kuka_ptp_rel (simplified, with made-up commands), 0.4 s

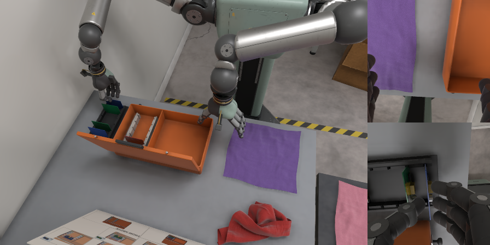R joints -8 118 -6 106 -67 22 -69, 407 -546 89, 0 -1 -100, -100 0 0, 8, tips 0 -14 145, 23 12 146, 0 12 147, -23 12 147. L joints 124 2 -108 93 -71 33 -89, 483 -50 155, 0 0 -100, 0 -100 0, 126, tips 0 76 145, 23 -74 147, 0 -74 147, -23 -74 147. Torso joints 591. Base. Camera 959 26 896, -51 -23 -83, -29 95 -9

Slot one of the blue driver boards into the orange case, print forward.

R: PTP_REL {A1 -1.37, A2 -1.03, A3 -0.14, A4 0.13, A5 1.14, A6 -1.54, A7 0.30}
R: GRIP(8.4)
